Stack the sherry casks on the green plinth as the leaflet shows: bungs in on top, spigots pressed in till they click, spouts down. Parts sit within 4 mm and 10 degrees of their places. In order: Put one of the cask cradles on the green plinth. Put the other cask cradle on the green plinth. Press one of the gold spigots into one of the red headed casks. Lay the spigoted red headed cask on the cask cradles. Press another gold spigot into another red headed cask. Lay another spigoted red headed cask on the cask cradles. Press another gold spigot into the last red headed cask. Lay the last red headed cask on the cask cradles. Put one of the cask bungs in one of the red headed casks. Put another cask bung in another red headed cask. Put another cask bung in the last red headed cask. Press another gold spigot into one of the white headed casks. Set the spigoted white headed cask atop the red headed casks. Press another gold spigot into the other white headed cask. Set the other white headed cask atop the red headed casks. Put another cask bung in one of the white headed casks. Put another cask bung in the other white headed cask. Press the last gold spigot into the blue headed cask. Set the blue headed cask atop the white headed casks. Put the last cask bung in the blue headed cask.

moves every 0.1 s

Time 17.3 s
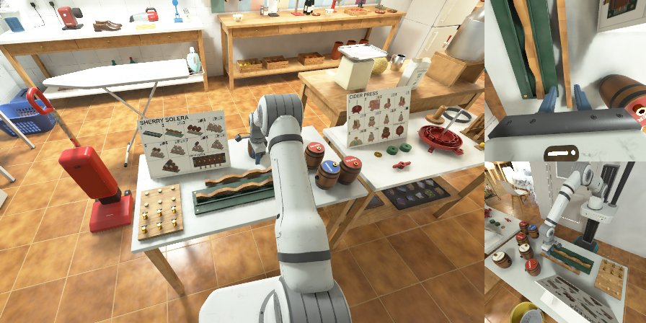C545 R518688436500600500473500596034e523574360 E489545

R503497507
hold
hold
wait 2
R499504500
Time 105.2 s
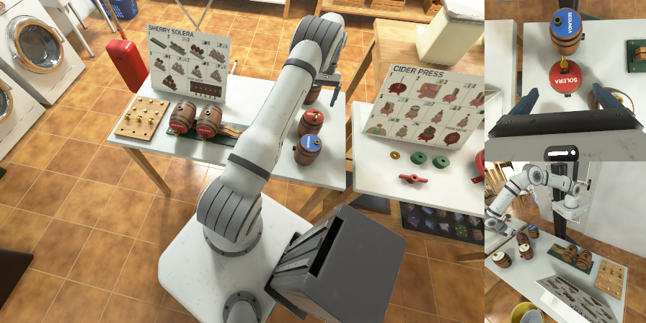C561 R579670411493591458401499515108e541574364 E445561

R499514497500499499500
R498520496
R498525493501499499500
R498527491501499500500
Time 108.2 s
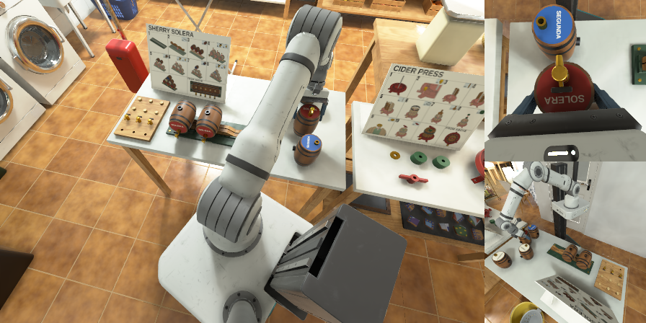C561 R570682401494591459401500514098e536566362 E445561

R445470490502499500500
R441472492505498501500
R440472494507498502500
R440473496510497502500
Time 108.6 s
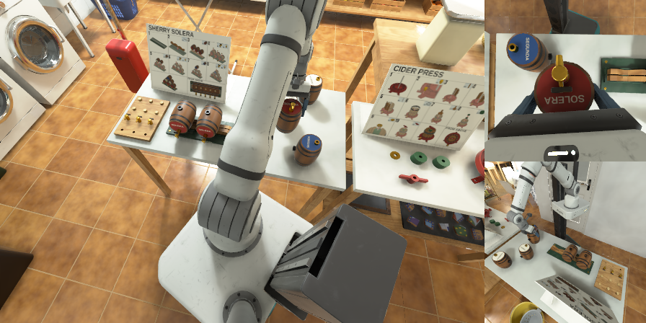C561 R545669398495594465401499511098e523548356 E445561

R440475498512496502500
R439476499514496502500
R438477500515496502500
R437478500516495503500
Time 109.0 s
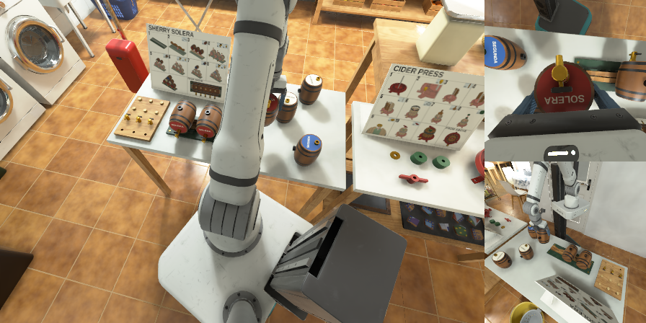C561 R520660397494598484400495505098e508533344 E445561

R437479500516495503500
R437481500516495502500
R438483500515495502500
R443486499513496502500
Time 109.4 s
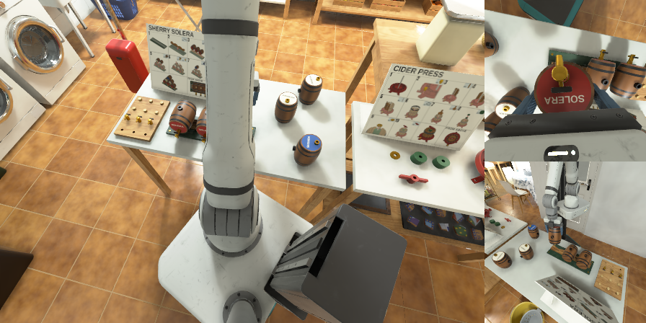C561 R495652397493600505400493497098e496524332 E445561

R452488498510497502500
R466492498507498502500
R479495499504499501500
R491497500502499501500
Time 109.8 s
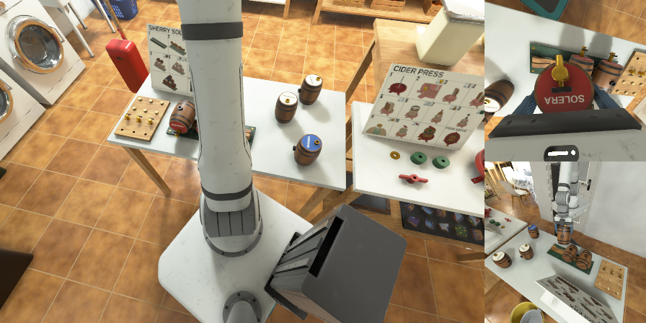C561 R480649396491598515401491493098e491521326 E445561

hold
hold
hold
B499500499
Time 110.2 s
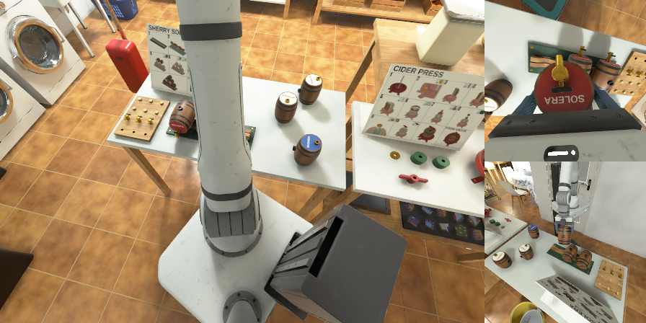C561 R479649396490598516401491493098e490521326 E445561

R500499500 B495500491
B486500475
R502498499 B476501454
B468501435
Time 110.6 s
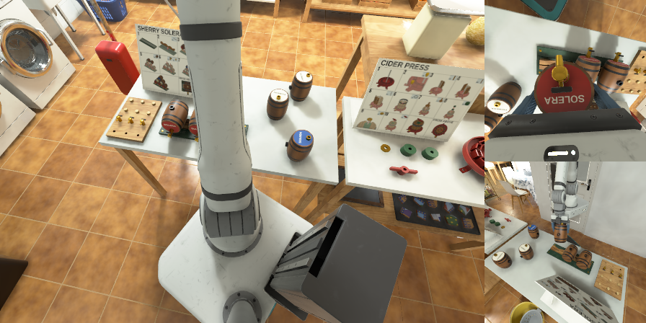C561 R480649396490598516401491493098e489521327 E445561

R502498500 B462501419
R501499501500501500500 B460502407
B461501402
R501498499 B466501405
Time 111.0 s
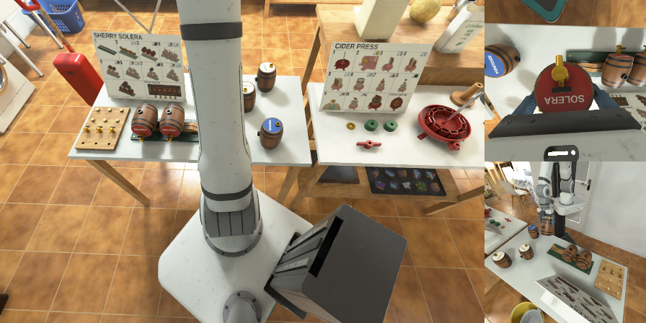C561 R480649397490598516401491493098e488521327 E445561

B473501413
B482502430
B492502455
R497499501
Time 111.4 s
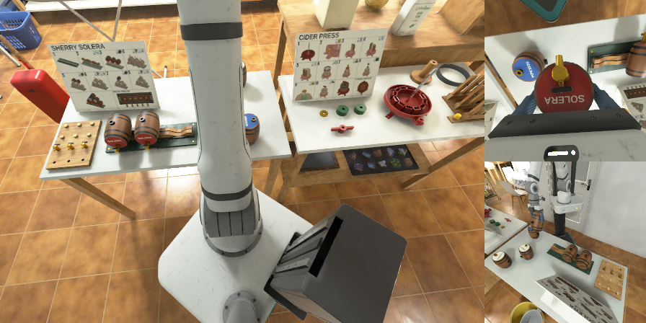C561 R480649397490598516401491493098e490521326 E445561

R497499500
R498499499
hold
R501498499
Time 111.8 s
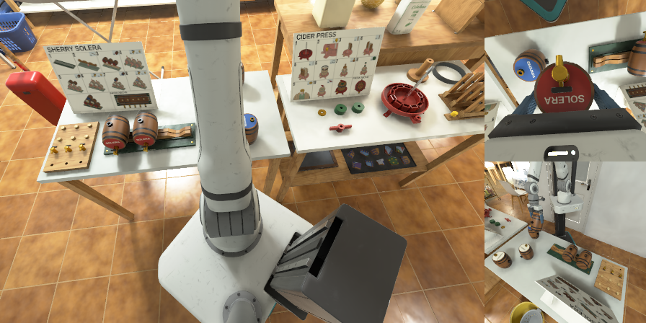C561 R479649396490598516401491493098e490521326 E445561

R500498499
hold
hold
hold
R495501499501500500500 B500500500
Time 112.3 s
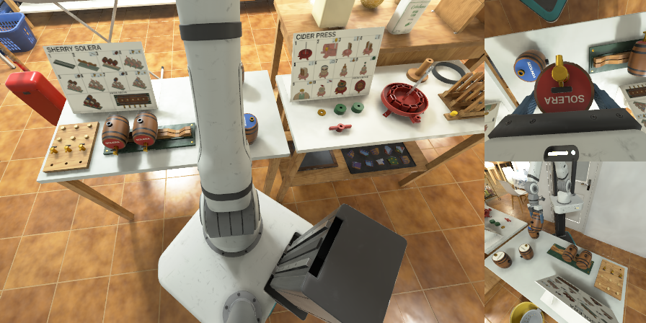C561 R479649396490598516401491493098e490521326 E445561

R489504497502500501500
R477511495505500502500
R466516493507500502500
R455522490510501502500
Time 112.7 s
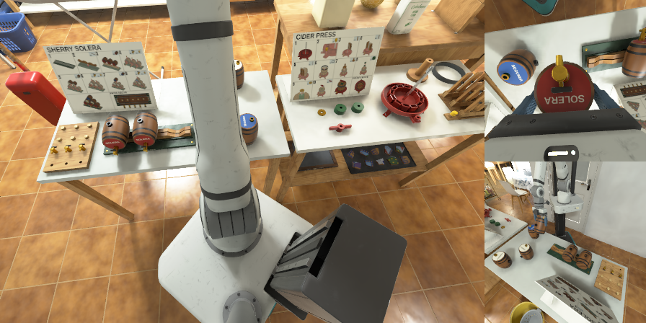C561 R469655394488596524401490493098e487522327 E445561

R448525488512501502500
R445527487514501501500
R446527487515500499500
R446526487516499498500
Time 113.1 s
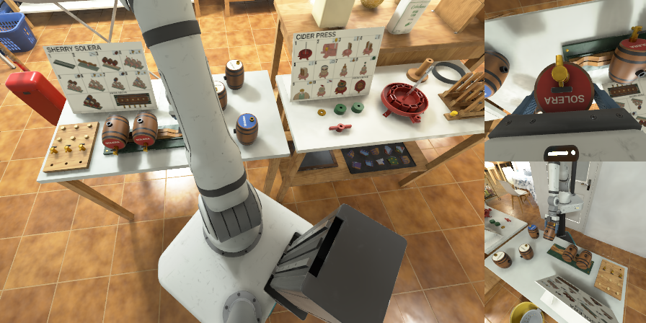C561 R447667390489590543401492492098e472526332 E445561

R448525488517499497500
R454522488517498497500
R462518490515498497500
R473511492510498498500
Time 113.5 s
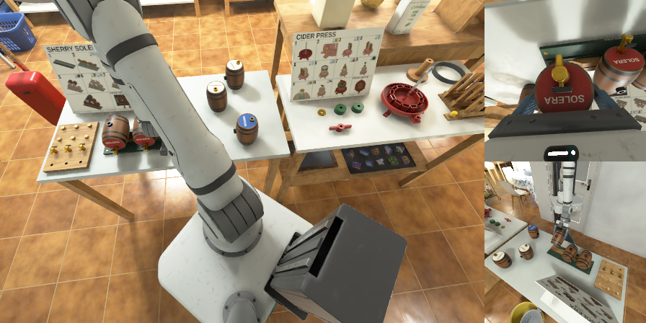C561 R430676386492579561401498489098e451537334 E445561

R484506495506498499500
R493501498503499499500
R498500499
hold
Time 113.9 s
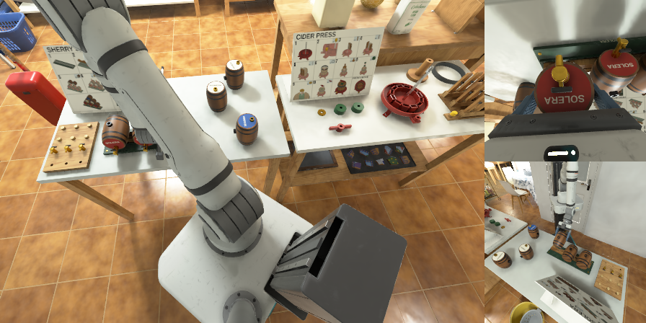C561 R427677385493577564401500488098e445540333 E445561

hold
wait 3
R500500502503500501500
R500502505506500501500
R500506510510500501500
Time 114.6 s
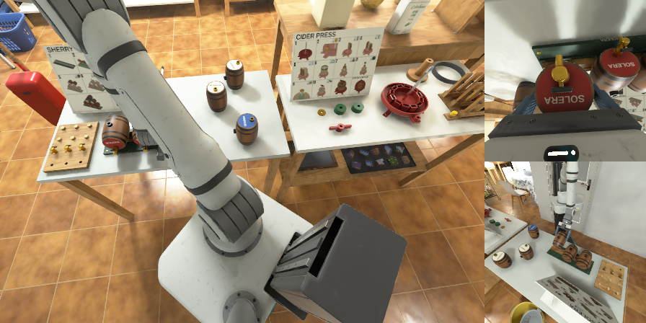C561 R427677386492574566401500488098e444542334 E445561

R499508515515501501500
R498511519520501503500
R497512519522500504500
R497513516520499503500
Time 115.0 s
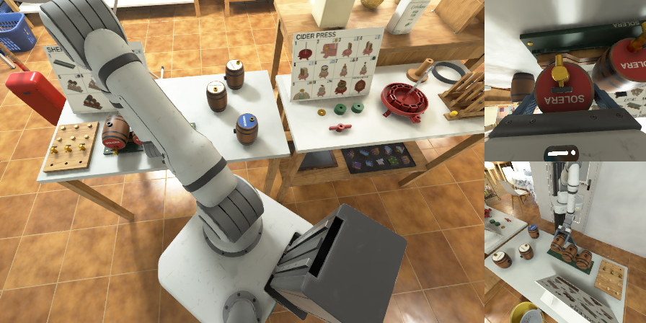C561 R427682393490556583401500489098e435556342 E445561

R498513511516499502500
R499512506510500502500
R500512503505500501500
R500510501
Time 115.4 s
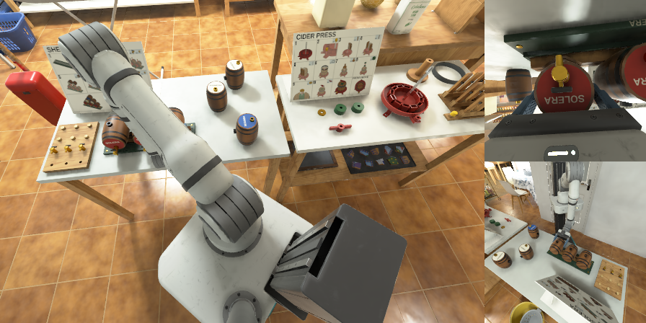C561 R426687396489542590401499488098e429569346 E445561

R500508500501500500500
R500505499
hold
R501501499
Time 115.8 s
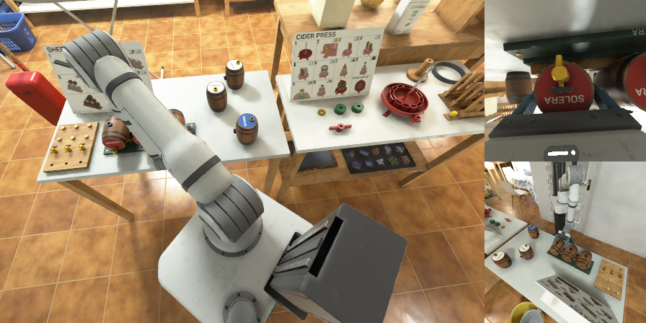C561 R426690396489541591401499488098e428573347 E445561

hold
hold
R500500500
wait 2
R500501500500500500510
